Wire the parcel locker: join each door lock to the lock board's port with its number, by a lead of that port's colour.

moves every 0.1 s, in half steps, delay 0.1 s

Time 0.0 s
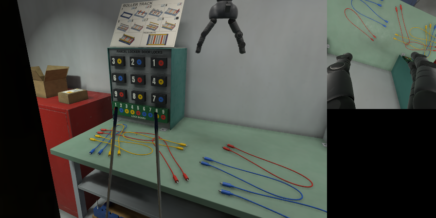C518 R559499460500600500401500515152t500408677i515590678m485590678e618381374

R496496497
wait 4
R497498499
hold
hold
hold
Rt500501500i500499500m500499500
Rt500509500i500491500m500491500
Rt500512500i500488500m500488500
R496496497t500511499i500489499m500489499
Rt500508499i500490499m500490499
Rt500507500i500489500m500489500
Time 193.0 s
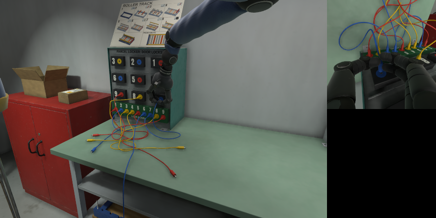C518 R492570498477592531417465544000t500486659i515504660m485512661e552461376

R506490517
R508492521t500509495i500494497m500492496
R508492521t500510494i500493496m500491495
R505494515t500511493i500493495m500490494
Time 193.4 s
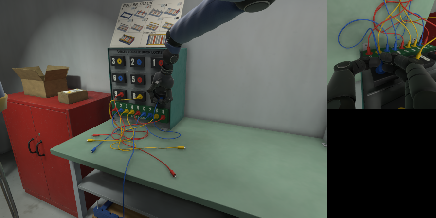C518 R493569500477592531417465544000t500486659i515504660m485512661e552461377

Rt500512493i500492495m500489494
Rt500513492i500491495m500488494
Rm500488493
hold
R504496514i500492495
R502496508t500508494i500498497m500493495
R499498503t500499498i500509500m500501498
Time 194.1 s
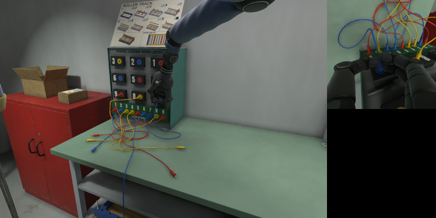C518 R493569501477592531417465544000t500486659i515503659m485512661e551461378

R498498501500498500500t500493500i500516501m500508499
Rt500491501i500516502m500509500
Rt500492501i500513501m500508500
R496496495t500496500i500505500m500503500
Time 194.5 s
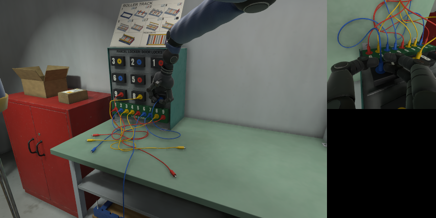C518 R493569501477592531417465543017t500479659i515518660m485519660e552461378

Rt500499500i500501500
Rt500501500
hold
hold
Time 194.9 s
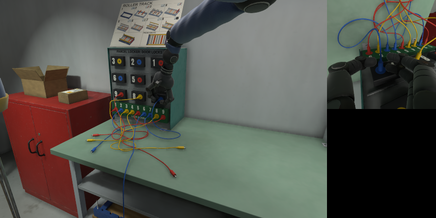C518 R493569501477592531417465543021t500477659i515521660m485521660e552461377

R497492493
R493484481t500499500
R489480463
R481482447e517490465
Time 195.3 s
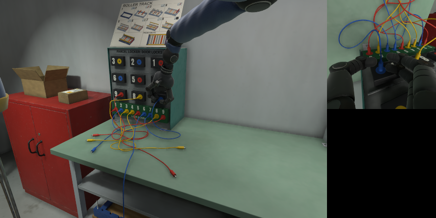C518 R492567498477592531417465543021t500477659i515521660m485521660e553460374

R476490436500492496500
R472498431503480492500
R472506431505462487500
R472512431506446480500
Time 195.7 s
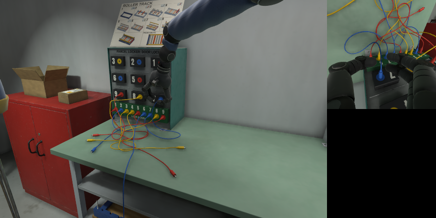C518 R488566485478593531412468534022t500477659i515521660m485521660e557458366

R472514431506434475500e506482488
R472518431507424472500e505482491
R473520433508420474500e502488495
R473522433506420475500e501490497
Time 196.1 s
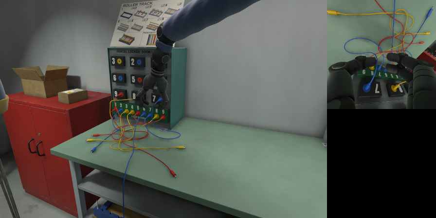C518 R483570470481595526402485485022t500477659i515521660m485521660e558455364

R473524433504422476500e499492503
R475524434504420476500e499494503
R476526436503418479500e498492505
R476528436503418479500
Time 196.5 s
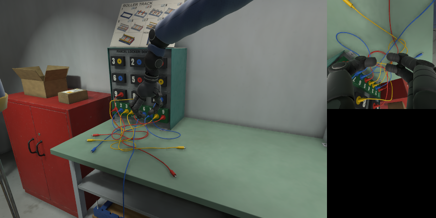C518 R478576456485597520426502433022t500477659i515521660m485521660e558453365

R476530436502418481500
R477532433500418482500
R478532435500418482500e495498513
R477532438499418485500e493500517
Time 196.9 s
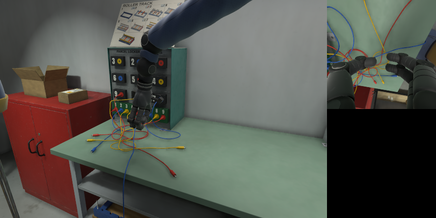C518 R474583442489598513478510403022t500477659i515521660m485521660e557453367

R477534438499418485500e494504516
R477536438498418487500e493512514
R480536439497416488500e490510520
R481542441495416489500e490514525
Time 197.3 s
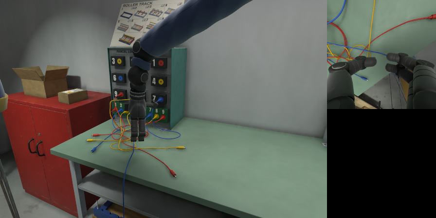C518 R470591429492599507538510408022t500477659i515521660m485521660e555454371

R480540443496418491500e489518523
R481542445497420493500
R482544449495422494500e497548504
R485546450494426496500e492554502
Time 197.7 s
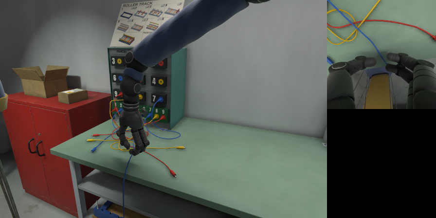C518 R467600417496600501584504446022t500477659i515521660m485521660e552460376

R487544459496440495500
R490540469496456497500
R492536479497474499500
R494528487500488500500
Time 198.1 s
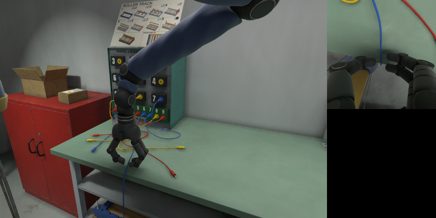C518 R465610409499600497598500482022t500477659i515521660m485521660e550467378

R497518493500496500500
R497510495t500505500i500496500m500496500
R497502499i500495500m500495500
Rt500505500i500495500
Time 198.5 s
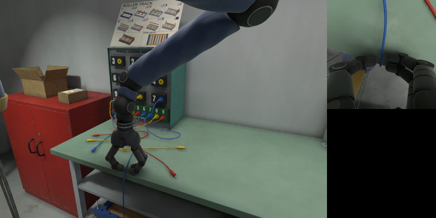C518 R465614408499600497599500486018t500479659i515519660m485519660e550469378

Rt500504500i500495500m500495500
Rt500503500i500495500m500495500
Rt500503500m500495500
Rt500504500i500496500m500495500
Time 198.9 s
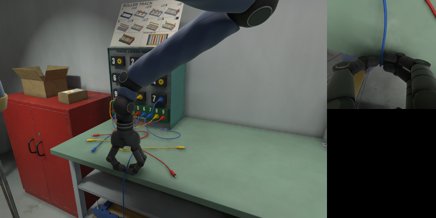C518 R464614408499600497599500485007t500484659i515513660m485513660e550469378

Rt500504500i500496500m500495500
Rt500504500i500496501m500495500
Rt500504500i500496501m500495500
Rt500504500i500495500m500495500
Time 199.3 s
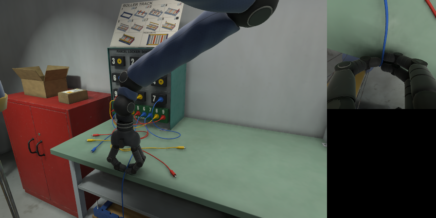C518 R464614408499600497599500485000t500488659i515509660m485508660e550469378

Rt500505500i500495500m500494500
Rt500501499i500499500m500498499
Rt500504497i500498498m500496497
Rt500506496i500496497m500494496
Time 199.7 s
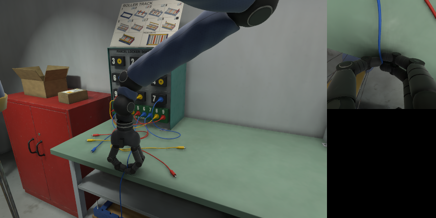C518 R464613408499600497599500485000t500489660i515506661m485507661e550469378

Rt500508495i500495497
Rt500507496m500494497
hold
hold
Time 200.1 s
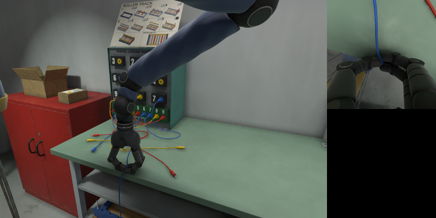C518 R464614408499600497599500485000t500491658i515504659m485506660e550470378

hold
hold
R497498499
hold
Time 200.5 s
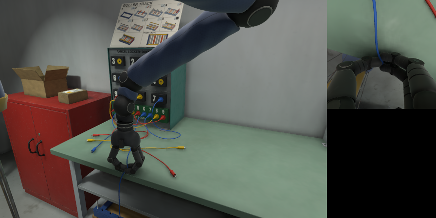C518 R464614408499600497599500485000t500491658i515504659m485506660e550470378

hold
hold
hold
hold
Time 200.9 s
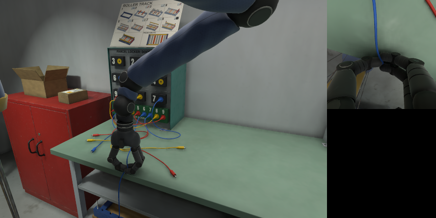C518 R464614408499600497599500485000t500491658i515504659m485506660e550470378

hold
hold
R497494499
R497488499
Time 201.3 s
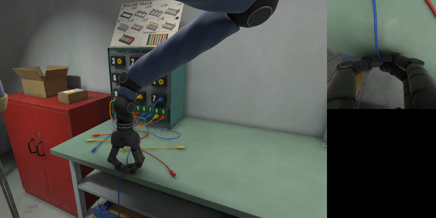C518 R464614408499600497599500485000t500491658i515504659m485506660e550469378

R497480499
R496474500
R496472502
R496472502
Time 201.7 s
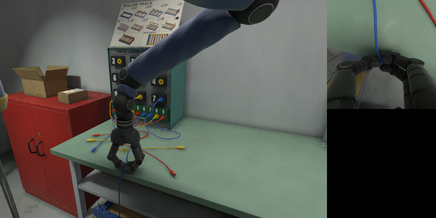C518 R464610408499600497599500485000t500491658i515504659m485506660e551467378

R496478502
R496486502
R496492500
hold
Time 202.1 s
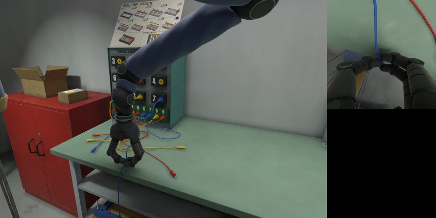C518 R464606409499600497599500485000t500491658i515504659m485506660e551465378

hold
hold
hold
R499488498
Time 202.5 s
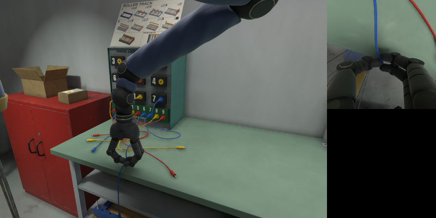C518 R464606409499600497599500485000t500491658i515504659m485506660e551465378

R499476498498502501500
R497460499496504500500e503470501
R496446502494504501500e506460499
R495436504494504501500e505456497
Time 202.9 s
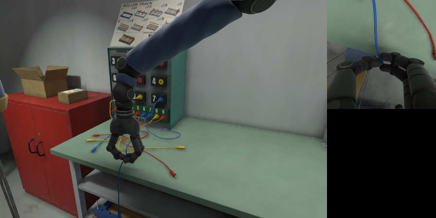C518 R464599409498600494599501483000t500491658i515504659m485506660e551459378

R497432504492506502500e506452495
R496430506492506502500e505448497
R495430509492506502500
R494428512492506502500
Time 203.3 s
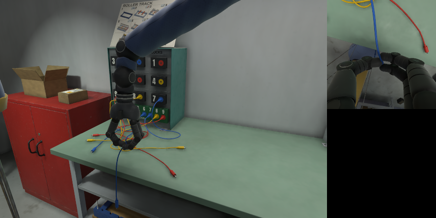C518 R464585410496599490598501479000t500491658i515504659m485506660e552449378

R495430513492506502500
R495430518492506502500
R497434517492506502500
R495432518492506502500e496456500
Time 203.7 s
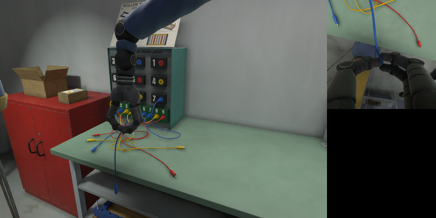C518 R463571413494599485597502475000t500491658i515504659m485506660e551440378

R496434520492506502500e496454500
R493434523492504502500e495456503
R494434525492504502500e495460503
R496434524492506502500e494462501
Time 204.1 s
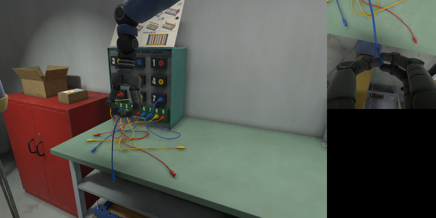C518 R463557418492598480596501471000t500491658i515504659m485506660e550430380

R497436526492506502500e486444507
R497440526494506501500e478428510
R495444527494506501500e482442509
R497452521494504501500e487468506
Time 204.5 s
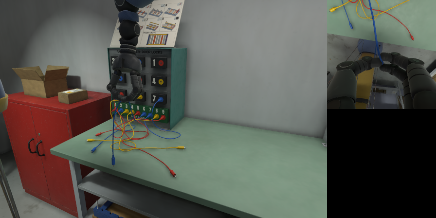C518 R462545424491597476594501467000t500491658i515504659m485506660e546417382

R498462519494504501500e495482503
R499476512
R497484508
R496492502
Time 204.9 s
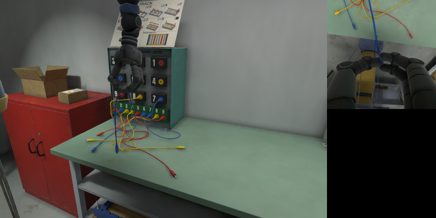C518 R463539427490596473594500465000t500491658i515504659m485506660e544414382

hold
hold
hold
hold
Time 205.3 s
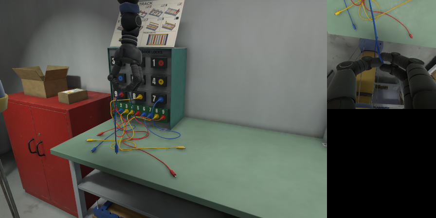C518 R462539427490596473594500465000t500491658i515504659m485506660e544414383

hold
hold
hold
hold
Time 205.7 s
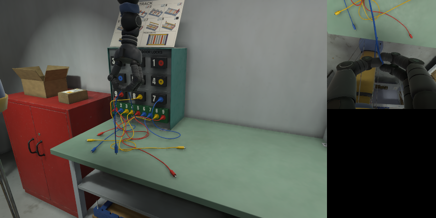C518 R462539427490596473594500465000t500491658i515504659m485506660e544414383

hold
hold
hold
hold
R504498500
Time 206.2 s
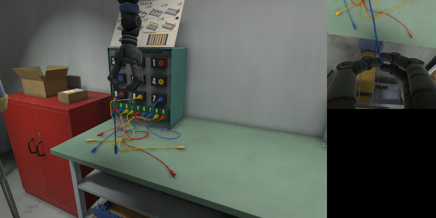C518 R462539427490596473594500465000t500491658i515504659m485506660e544414383

R513500505
R527504509
R538508515502500499500
R553512519504500498500
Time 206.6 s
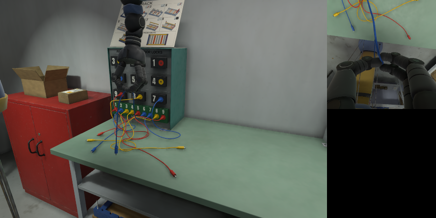C518 R468540429490596473594500465000t500491658i515504659m485506660e546415380

R563514521505498497500
R569520518505498497500e516508473
R570526513505498497500e516512473
R571532510505498497500e520518468
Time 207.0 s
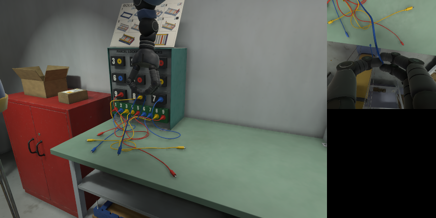C518 R483545433491597476594501466000t500491658i515504659m485506660e549417375

R569536505505498497500e520522468
R570538502507498497500e519522466
R570540502507498497500
R564542500507498497500
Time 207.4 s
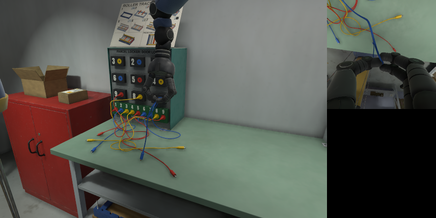C518 R498554434492598480595501468000t500491658i515504659m485506660e553421368

R564546499
R562550499505498497500
R560552500507498497500
R555554500
